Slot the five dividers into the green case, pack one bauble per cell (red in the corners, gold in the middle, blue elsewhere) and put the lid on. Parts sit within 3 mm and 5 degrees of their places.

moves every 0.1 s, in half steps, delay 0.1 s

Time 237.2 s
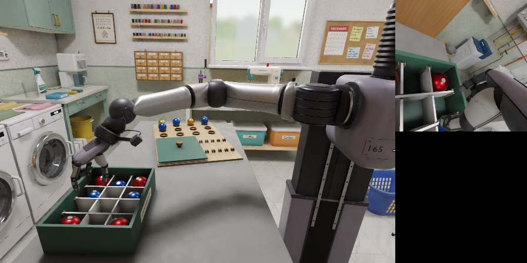C520 R436580371495600498423495437034t513507604i513571606m505536561r491534555e517530424

R564512602503512492500t500504500i500496500m500500499r500500499
R553510583502510495500t500498500i500502500m500500501r500500501
R540508562502508495500t500498500
R524504536
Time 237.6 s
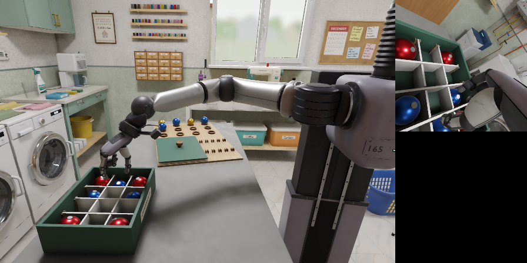C520 R446582387499600500419499442031t513509604i512570606m505536561r492534555e527528437

R513502517
hold
hold
hold
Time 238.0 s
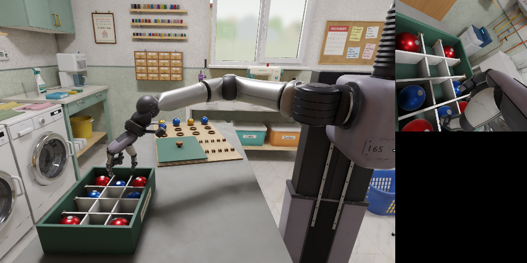C520 R448583390500600500418500443034t513508604i512571606m505536562r492534556e530528441

hold
hold
R501498497
hold
R500498496
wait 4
B497500500
B490499500
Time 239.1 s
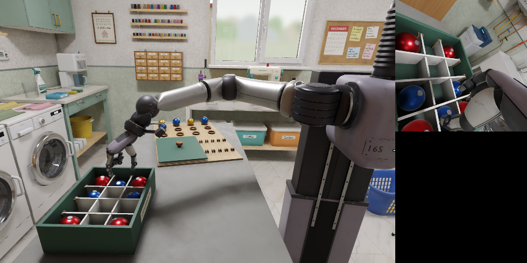C520 R447583390500600500418500443034t513508604i512571606m505536562r492534556e530528440

B483497500
R502498506 B476496501
B470496501
B464495500
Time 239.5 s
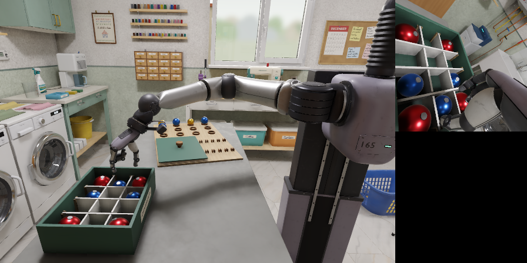C520 R448583398500600500418500443034t513508604i512571606m505536562r492534556e530528447

B459494500
B453494501
B448493501
B443492501
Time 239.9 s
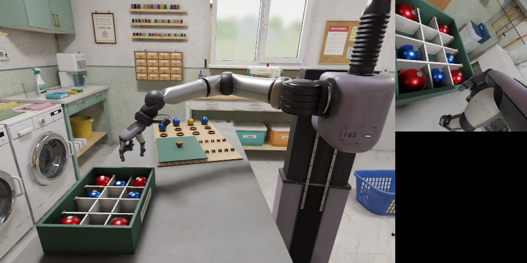C520 R448583417500600500418500442034t513508604i512571606m505536562r492534556e531528465

B439492501
B436491501
B434491501
B432490501
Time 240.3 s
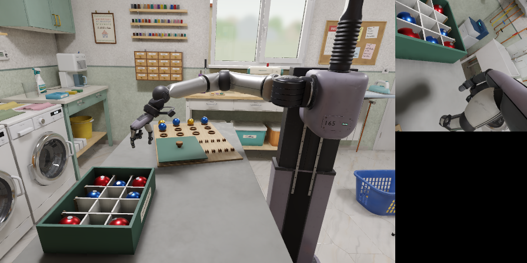C520 R450582445500600500418500442034t513508604i512571606m505536562r492534556e532528492

B431490501
B430490501
B429491501
B430490501
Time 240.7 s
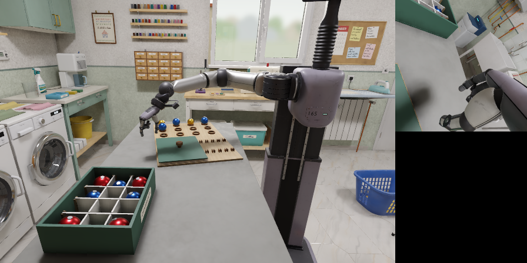C520 R450583475500600500419500442034t513508604i512571606m505536562r492534556e533528522

B432490501
B434491501
B436492501
B439492501
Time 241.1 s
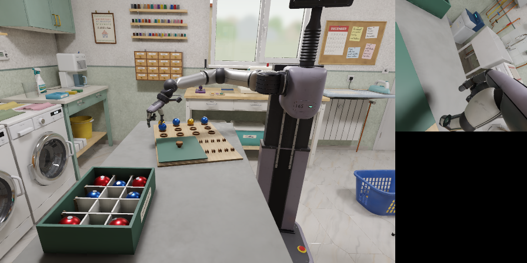C520 R451583505500600500419500442034t513508604i512571606m505536562r492534556e534528553

B443492501
B448492501
B453493501
B458494501
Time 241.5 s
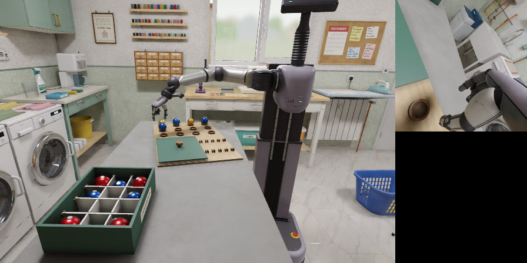C520 R452582530500600500419500441034t513508604i512571606m505536562r492534556e534528578

B464495500
B470496500
B476497500
B483498500
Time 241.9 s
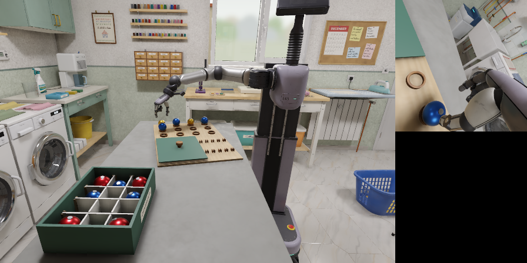C520 R453582545500600500419500441034t513508604i512571606m505536562r492534556e534528595

B490499500
hold
hold
hold
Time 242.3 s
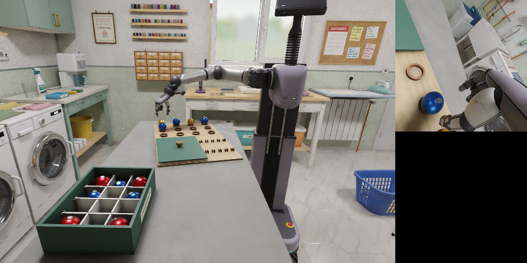C520 R453583548500600500419500441034t513508604i512571606m505536562r492534556e535528600

hold
hold
R502518493
R499540487
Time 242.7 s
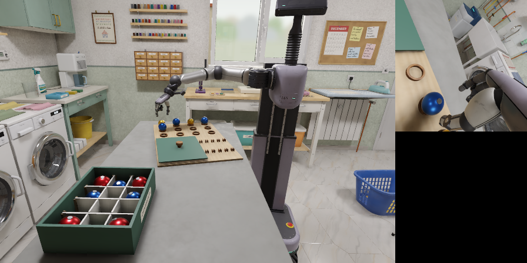C520 R453583548500600500419500441034t513508604i512571606m505536562r492534556e535528600

R499562485
R499574485
R501570491
R502558495
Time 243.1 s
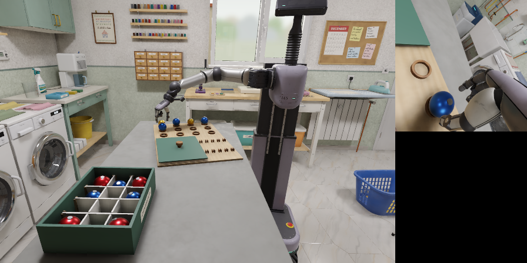C520 R452593546500600500419500441034t513508604i512571606m505536562r492534556e533530598

R503536497
hold
hold
Rt500505500i500498500
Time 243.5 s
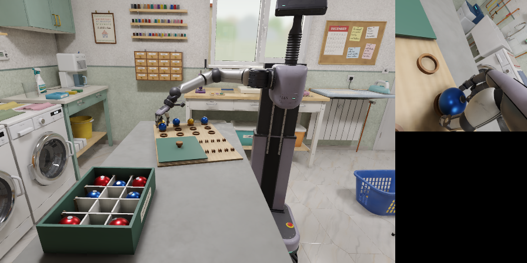C520 R452599546500600500419500441034t513508604i512571606m505536562r492534556e532532597

hold
Rt500505500i500497500
Rt500504500i500497500
Rt500499500i500496500
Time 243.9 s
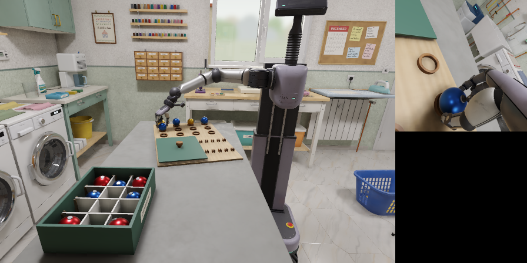C520 R452599546500600500419500441029t513512604i512569606m505536562r492534556e532532597

Rt500501500i500500499
Rt500504500i500497500m500500499r500500498
Rm500500498
Rt500505500i500496500m500500497r500500497
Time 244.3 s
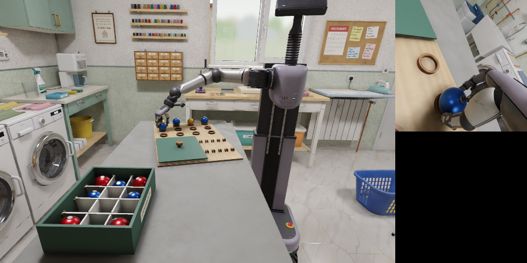C520 R452599546500600500419500441028t513512605i512569605m505536562r492534555e532532597

hold
Rt500505499m500500498r500500498
Rm500500498r500501498
Ri501496500
